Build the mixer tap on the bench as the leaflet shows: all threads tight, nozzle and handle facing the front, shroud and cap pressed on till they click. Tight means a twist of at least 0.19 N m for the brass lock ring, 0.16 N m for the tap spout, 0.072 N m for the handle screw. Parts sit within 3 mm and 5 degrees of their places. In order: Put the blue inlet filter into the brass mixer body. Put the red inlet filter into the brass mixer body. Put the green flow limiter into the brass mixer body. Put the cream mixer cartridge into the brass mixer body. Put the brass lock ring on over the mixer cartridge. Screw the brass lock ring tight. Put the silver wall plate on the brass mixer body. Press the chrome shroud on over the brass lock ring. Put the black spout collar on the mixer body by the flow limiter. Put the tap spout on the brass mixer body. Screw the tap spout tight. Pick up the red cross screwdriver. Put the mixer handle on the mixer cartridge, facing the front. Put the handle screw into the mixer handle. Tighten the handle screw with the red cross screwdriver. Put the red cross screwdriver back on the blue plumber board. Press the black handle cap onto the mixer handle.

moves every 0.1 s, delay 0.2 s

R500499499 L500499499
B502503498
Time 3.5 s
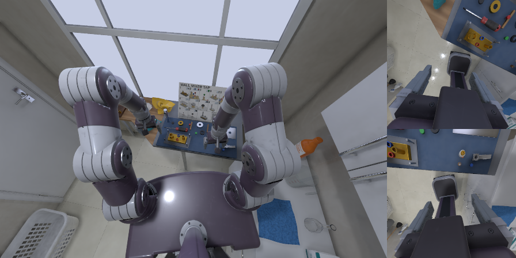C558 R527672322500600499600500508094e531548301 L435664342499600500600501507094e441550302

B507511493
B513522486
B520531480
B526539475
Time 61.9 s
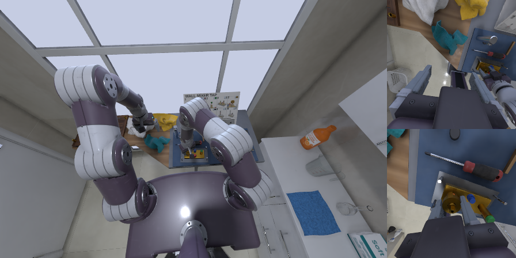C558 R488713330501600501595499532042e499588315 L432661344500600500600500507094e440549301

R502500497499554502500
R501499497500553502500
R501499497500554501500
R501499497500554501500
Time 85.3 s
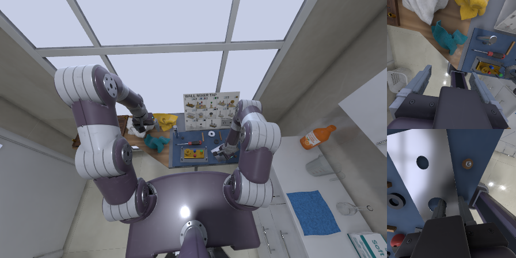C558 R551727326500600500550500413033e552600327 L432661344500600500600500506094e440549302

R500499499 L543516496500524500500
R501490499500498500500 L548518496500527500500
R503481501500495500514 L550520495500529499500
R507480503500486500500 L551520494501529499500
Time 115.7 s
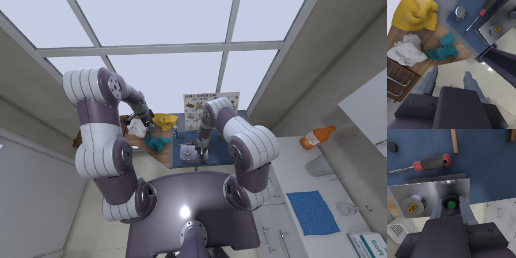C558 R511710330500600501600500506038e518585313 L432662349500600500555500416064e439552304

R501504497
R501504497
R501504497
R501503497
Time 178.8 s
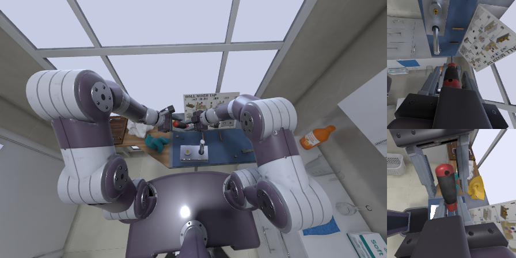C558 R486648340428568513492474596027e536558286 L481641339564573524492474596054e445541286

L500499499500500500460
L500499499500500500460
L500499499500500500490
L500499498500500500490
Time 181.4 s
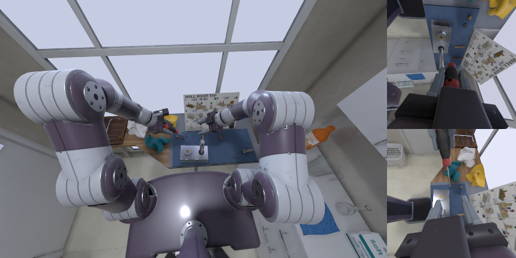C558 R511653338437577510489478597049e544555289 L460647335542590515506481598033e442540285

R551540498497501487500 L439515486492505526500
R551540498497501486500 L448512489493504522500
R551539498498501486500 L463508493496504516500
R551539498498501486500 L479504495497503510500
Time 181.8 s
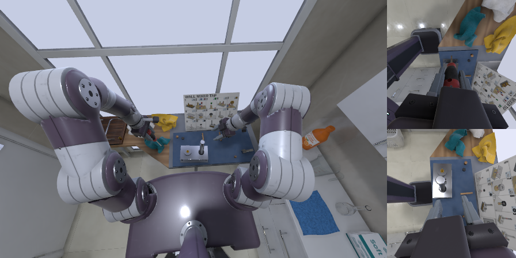C558 R533671338452588506486485598049e552560300 L434654329509600503517496598033e439541287

R551539498498501486500 L492500497499501505500
R552538498498501487500 L498499498
R552538498498501487500
R551538498499501486500
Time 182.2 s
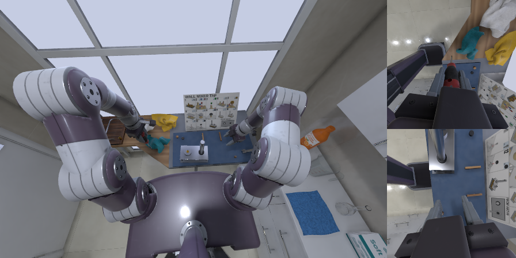C558 R555688337469595504485491599049e561571307 L428655328500600500520500598033e438542288

R551538498499501485500
R550536498499501486500
R548534499499501487500
R540529499499501489500
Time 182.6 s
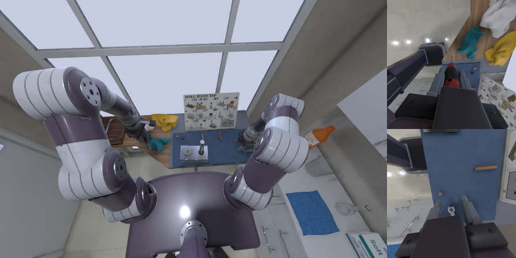C558 R578705336487599501485497599049e572583313 L428655328500600500520500598033e438542288

R528520499500501491500
R516511499
R506504499501500497500
hold
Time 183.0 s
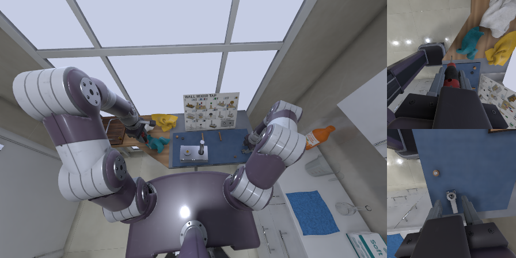C558 R590715336498600500486500599049e577592315 L428655328500600500520500598033e438542288

hold
R500499499
hold
R500500499
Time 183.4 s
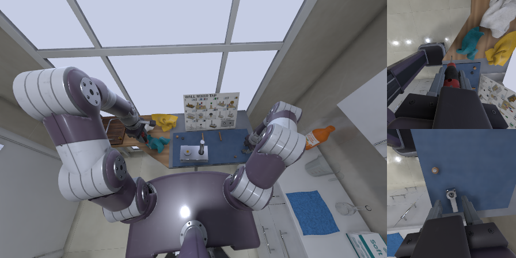C558 R591715336500600501486499599049e577592315 L428655328500600500520500598033e438542288

R498508499
R497517499499499499500
R498521499
R498521498
R499519498
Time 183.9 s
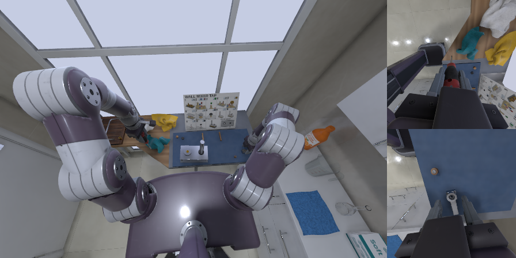C558 R590720336500600499485501599049e577599317 L428655328500600500520500598033e438542288

R499514499
R499507499
hold
hold
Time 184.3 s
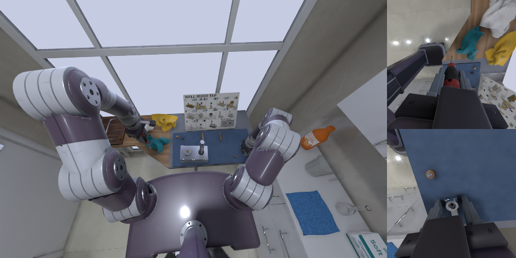C558 R590728336500600499485501599049e578605318 L428655328500600500520500598033e438542288

R500499499500500500469
hold
hold
hold
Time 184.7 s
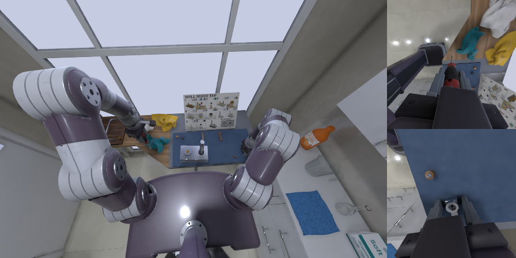C558 R590728336501600500485501599028e578605318 L428655328500600500520500598033e438542288

hold
hold
R499489499
R499477499
R497463499500498500500
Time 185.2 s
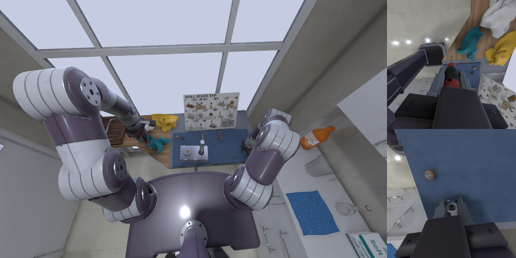C558 R590727336501600500485501599028e578603317 L428655328500600500520500598033e438542288

R493452499500497500500
R486448501500495501500
R478449503499492501500
R468455505499488500500
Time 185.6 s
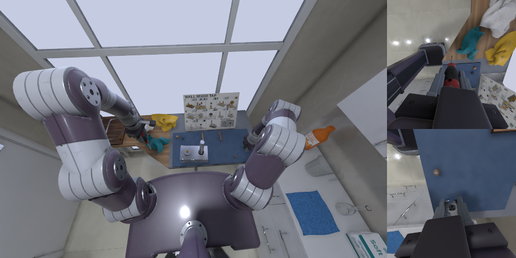C558 R587708336501600501480500598028e573585314 L428655328500600500520500598033e438542288

R458464506500484501500
R451476508500481501500
R446487508499480501500
R444494508499479501500
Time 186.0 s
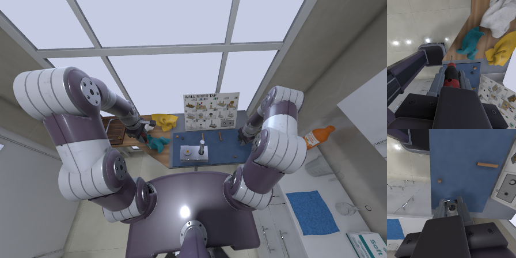C558 R570692340501600500458500591028e560571313 L428655328500600500520500598033e438542288

R444497509500478501500
R443499509500478501500
R443499509500478501500
R443499508500478502500
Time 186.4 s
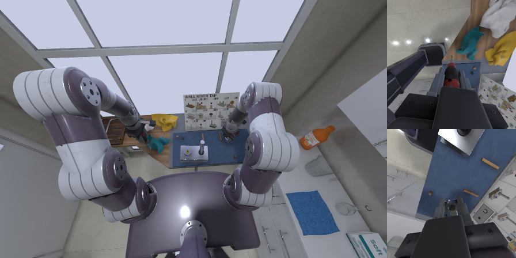C558 R546691344502600500431501573028e544570315 L428655328500600500520500598033e438542288

R443499507501478502500
R443499505501478501500
R443499500500478501500
R444500491500478501500
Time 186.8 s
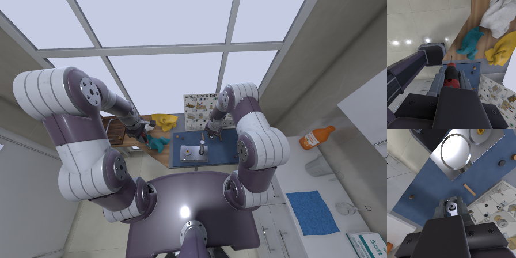C558 R522691348501600500411501546028e528572316 L428655328500600500520500598033e439542288

R447500482500479501500
R452501472500481501500
R459504464500483501500
R468515467500486501500
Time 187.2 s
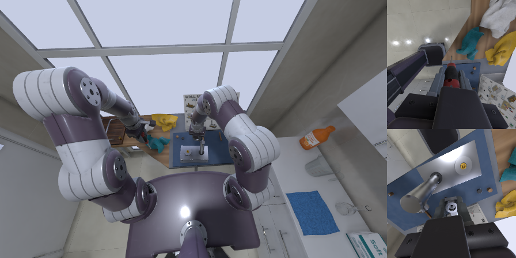C558 R499691341501600500401501516028e514572311 L428656328500600500520500598033e439542288

R477525474499490501500
R488526485499495501500
R496520495500498501500
R500510498
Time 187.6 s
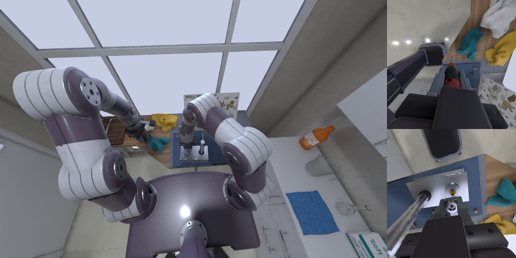C558 R488700331501600500400501501028e504579309 L429656329500600500520500598033e439542288

R501502498
hold
hold
L501499499
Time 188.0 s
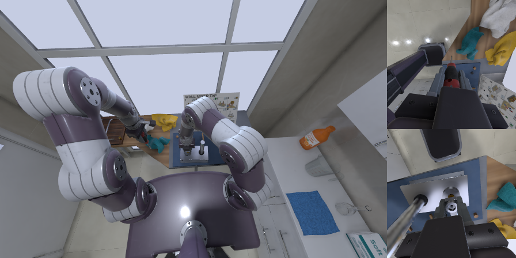C558 R488703330500600500400500500028e503581309 L428656328500600500520500598033e439542288

hold
hold
hold
hold
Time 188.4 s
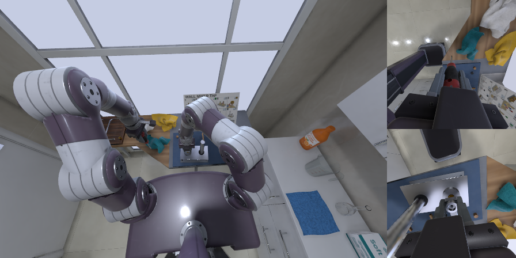C558 R488703330500600500400500500028e503581309 L429656328500600500520500598033e439542288

R502499499
hold
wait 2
R501500499
R501501499
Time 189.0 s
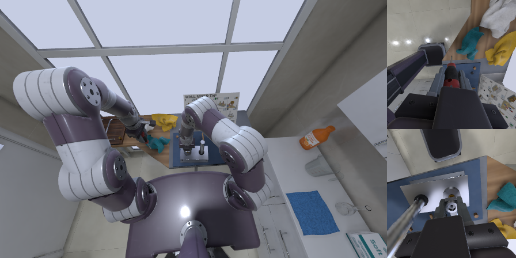C558 R488703330500600500400500500028e503581309 L429656328500600500520500598033e439542288

R501502500
R501503500
R501504499
R501504499
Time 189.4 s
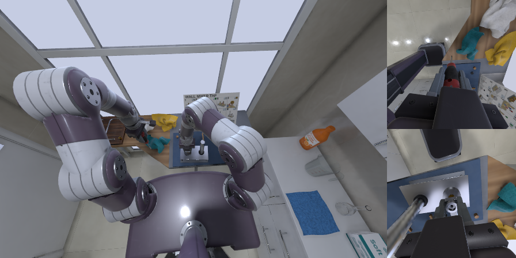C558 R488705331500600500400500500028e503582310 L429656328500600500520500598033e439542288

R501504499
R501504499
R501504499
R501504499
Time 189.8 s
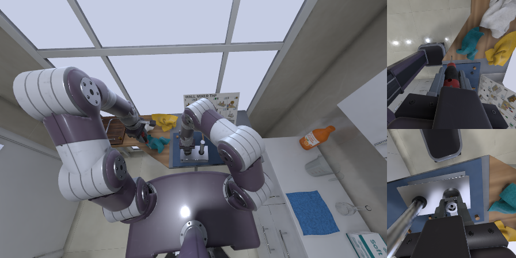C558 R488707330501600500400501500028e503584311 L429656328500600500520500598033e439542288

R501504499
R501504499
R501503499
R501502499
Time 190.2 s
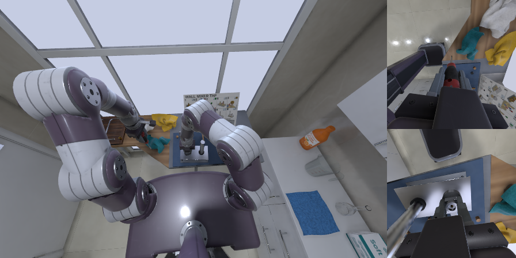C558 R488709330500600500400500500028e502586311 L429656328500600500520500598033e439542288

hold
hold
R501501499
R501500498500500500515
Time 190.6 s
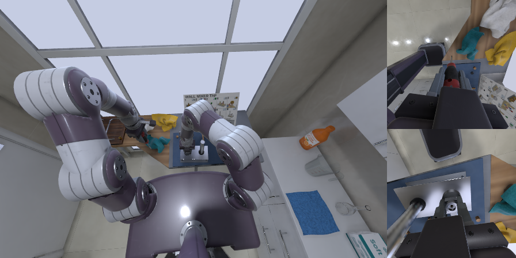C558 R488709331500600500400500500028e502586311 L428656329500600500520500598033e439542289

R501500498500500500513
hold
R501499499
R501497499
R501488499
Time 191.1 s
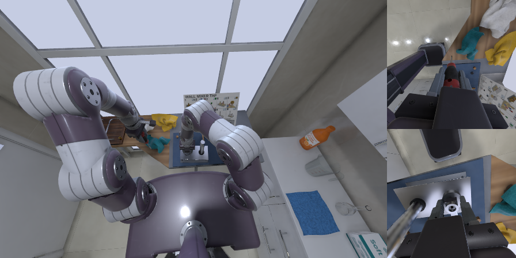C558 R488709330501600500400501500041e502586311 L429656328500600500520500598033e439542288

R502476500500501501489
R507463505500503500500
R514456512500507500500
R526467524500514500500
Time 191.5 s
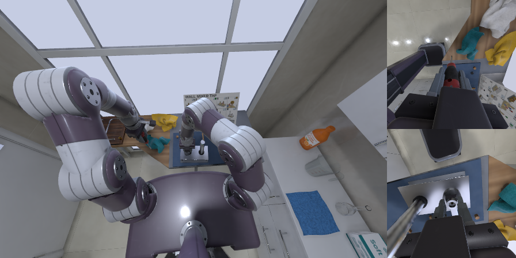C558 R489702331500600500400500501030e506578309 L429656328500600500520500598033e439542288

R537482533500521500500
R548492529499527500500
R557497518499532499500
R560499503500534499500
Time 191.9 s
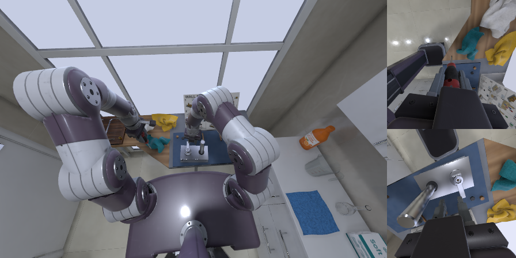C558 R501690342499600500403499526030e518571313 L429656329500600500520500598033e439542289

R561500491501535499500
R560499484500535499500
R560499481500535499500
R559500481500535499500
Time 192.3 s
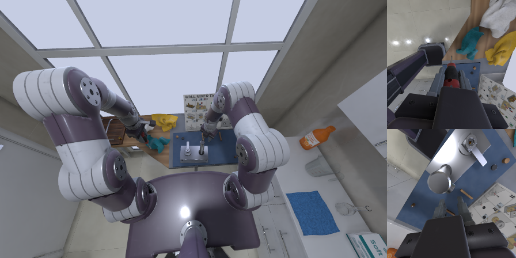C558 R527689342499600500429499571030e534568313 L428656328500600500520500598033e438542288

R559502481500535499500e538499491
R558507480499534499500e538505492 Le501502499
R556513480499532499500
R548522483500528499500
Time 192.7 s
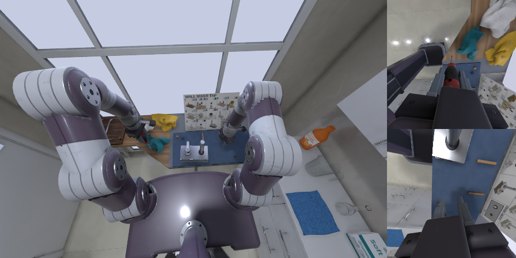C558 R552689334499600501475499597030e551567310 L428655328500600500520500598033e439541288

R538532486500523499500
R527539490499516499500
R517541493500510499500
R508535495
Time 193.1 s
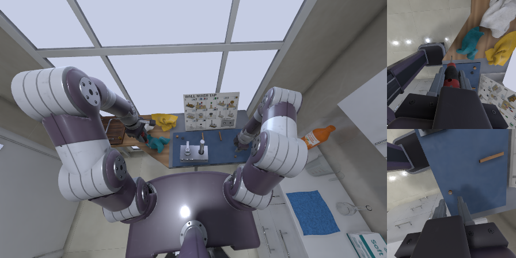C558 R571701328499600500514500599030e565578312 L428655329500600500520500598033e438541288

R503524497
R500512497500501499500
hold
hold
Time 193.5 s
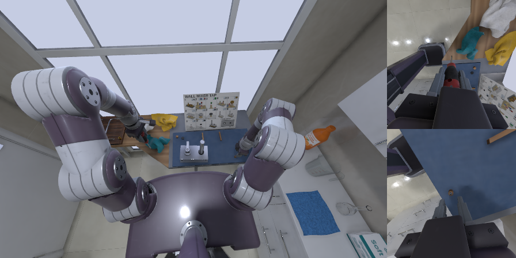C558 R574714326499600500520500598030e568589315 L428655328500600500520500598033e438541287

hold
hold
hold
R499500499
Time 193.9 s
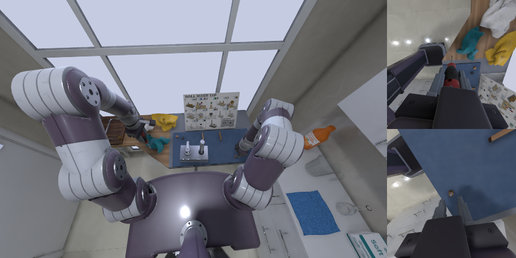C558 R574715326500600500520500598030e568589315 L428655328500600500520500598033e438541288

hold
R499499499
hold
hold
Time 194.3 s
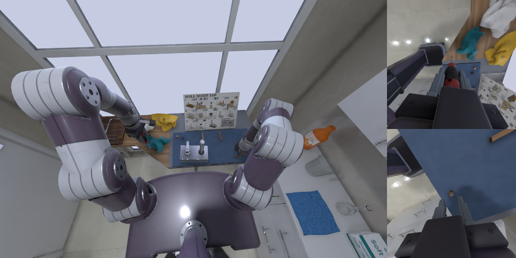C558 R574715326500600500520500598030e568589315 L428655328500600500520500598033e438541288

R498509499e498511499 Le500500501
R497519499e497521498 Le500500502
R498521499e497522498 Le500500502
R499517499e497518498 Le500500502
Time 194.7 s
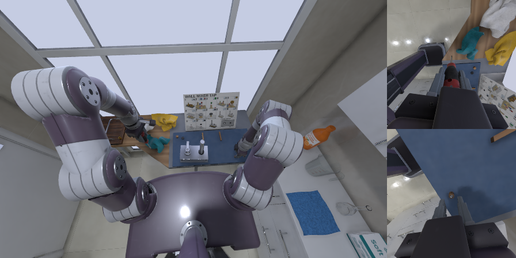C558 R573719326500600500520500598030e568593315 L428655329500600500520500598033e438541288

R499509499e499510499
Re500503500
hold
R500499499501499500470
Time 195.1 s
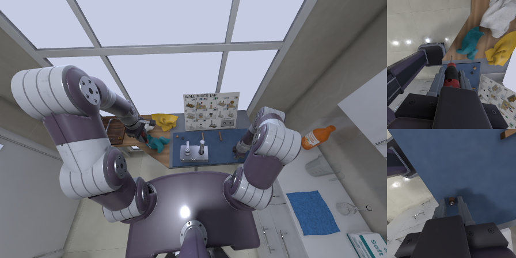C558 R573724326500600500520500598030e567598314 L428655328500600500520500598033e438541288

hold
R500499499500500500500
hold
hold
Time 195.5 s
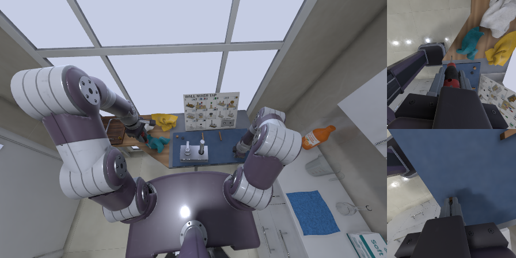C558 R573724327500600500519500598007e567598314 L428655328500600500520500598033e438541288

hold
R499489499
R499476499
R497462498500501500500
R493452497500503500500
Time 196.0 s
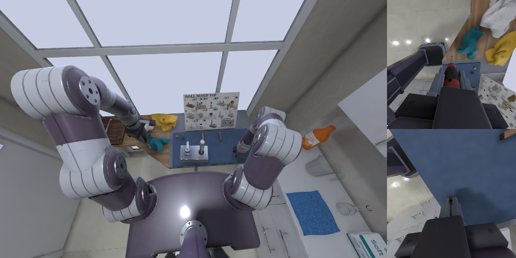C558 R573721326500600501520499598007e566593313 L428655328500600500520500598033e438541288

R484449495499507500500
R474451493499511501500
R463460490499515501500
R453471488499519501500
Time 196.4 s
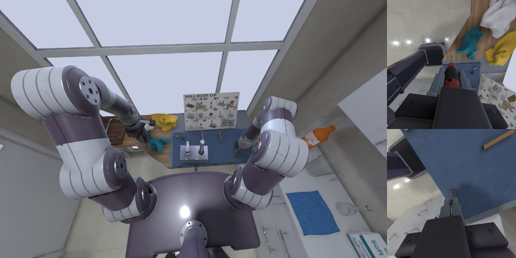C558 R568700325501600501528499596007e559573307 L428655328500600500520500598033e438541288

R447483486500522502500
R444492485500524502500e464491490 Le500500501
R443497484499525502500
R442499484499525502500
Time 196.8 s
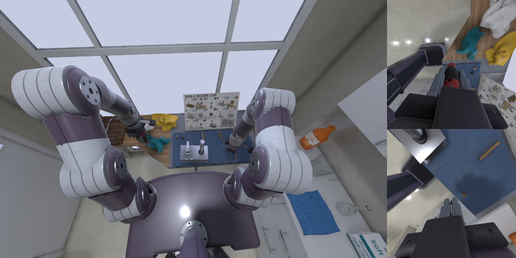C558 R548690320501600501555499583007e543565301 L428655329500600500520500598033e439541288

R442499485500524502500
R442499487500525502500
R441500491500526502500
R441500499499525503500
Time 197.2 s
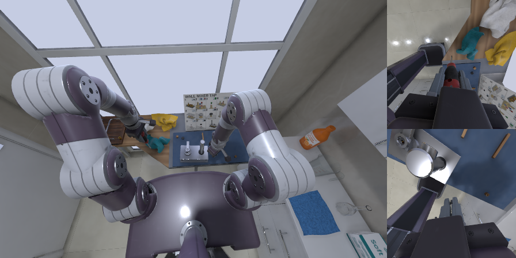C558 R523689315502600501582498557007e525564298 L428655329500600500520500598033e439541288

R446500513499523503500e473509501 Le500500501
R452501526499521502500
R461507532500518502500
R470515532501514502500
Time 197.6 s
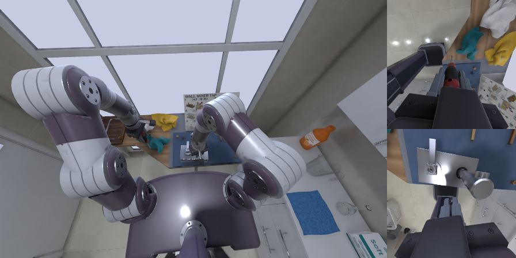C558 R499690319501600500597499524007e513569298 L429655329500600500520500598033e439541289

R482518521501508501500
R493517509501503501500
R499509502501501501500
R500502500
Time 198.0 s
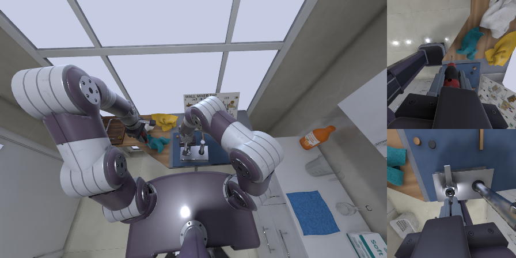C558 R488696329501600500600499506007e507578304 L429655328500600500520500598033e439541288

R501500499
hold
hold
hold
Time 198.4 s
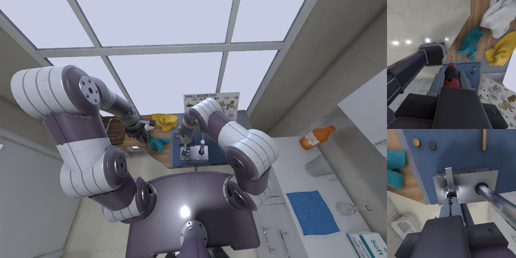C558 R488698330500600500600500506007e507578305 L428655328500600500520500598033e439541289

hold
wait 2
R502499499
hold
R501499499
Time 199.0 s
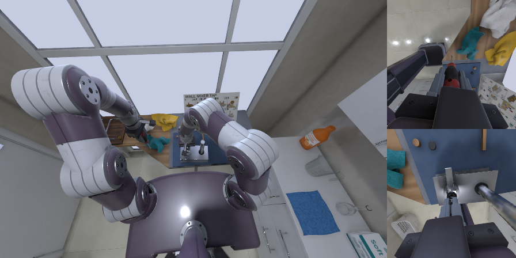C558 R488698330500600500600500506007e507578305 L429655328500600500520500598033e439541288

hold
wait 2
R501501501
R501503502
R501504500
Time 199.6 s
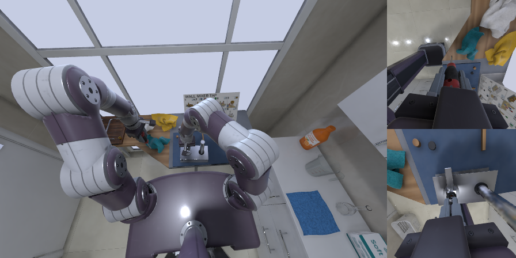C558 R488698331500600500600500506007e507579305 L429655328500600500520500598033e439541288

R500504499
R500504499
R501505499
R501505499
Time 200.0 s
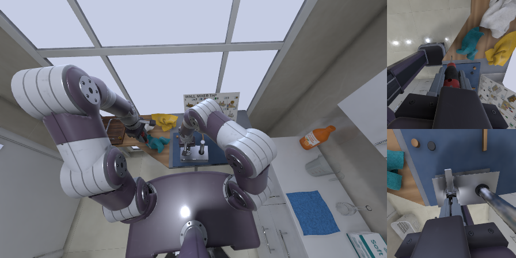C558 R488701331500600500600500506007e506581306 L429655328500600500520500598033e439541288

R501504499
R501504499
R501504499
hold
